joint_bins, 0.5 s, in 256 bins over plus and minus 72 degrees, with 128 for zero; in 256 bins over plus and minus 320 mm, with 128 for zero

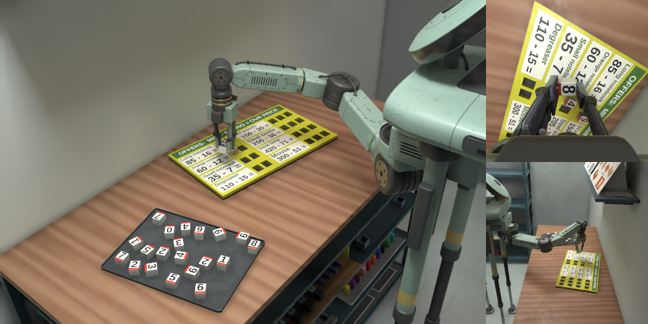R joints 38 96 -79 83 95 -101 -60, 800 41 104, 0 1 -100, 96 28 0, 30. Torso joints 612. Base. Camera -209 1060 1025, 55 -61 -57, -75 -65 -4

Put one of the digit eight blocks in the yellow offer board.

139 124 123 118 124 132 146 52 128 128 128 128
